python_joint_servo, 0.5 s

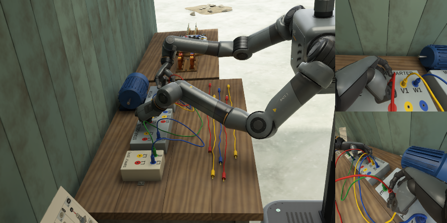R joints 46 31 -8 57 77 -88 -3, 656 -223 86, -46 52 -72, 86 46 -22, 0, tips 15 35 107, 25 56 110, 6 45 63, -14 44 56. L joints 38 14 -25 79 29 -60 61, 714 26 81, 3 -64 -77, -97 -21 14, 5, tips 17 -31 108, 25 -62 109, 6 -44 75, -13 -40 66. Torso joints 649. Base. Camera 405 1353 814, 15 -87 -47, -99 -12 -10
right.servo_j([0.809, 0.550, -0.142, 0.989, 1.341, -1.540, -0.044])
right.gripper.move(0.000)
right.move_thumb(0.015, 0.035, 0.107)
right.move_index(0.025, 0.056, 0.110)
right.move_middle(0.006, 0.045, 0.063)
right.move_ring(-0.014, 0.044, 0.056)
left.servo_j([0.655, 0.248, -0.429, 1.386, 0.506, -1.046, 1.072])
left.gripper.move(0.005)
left.move_thumb(0.017, -0.031, 0.108)
left.move_index(0.025, -0.062, 0.109)
left.move_middle(0.006, -0.044, 0.075)
left.move_ring(-0.013, -0.040, 0.066)
torso.move(0.649)
base.move(0.000, 0.000, 0.000)

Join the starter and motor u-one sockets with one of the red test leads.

right.servo_j([0.811, 0.547, -0.143, 0.977, 1.340, -1.536, -0.053])
right.gripper.move(0.001)
right.move_thumb(0.020, 0.050, 0.099)
right.move_index(0.024, 0.041, 0.099)
right.move_middle(0.006, 0.046, 0.062)
right.move_ring(-0.014, 0.043, 0.056)
left.servo_j([0.656, 0.247, -0.430, 1.384, 0.506, -1.045, 1.072])
left.move_middle(0.006, -0.043, 0.075)
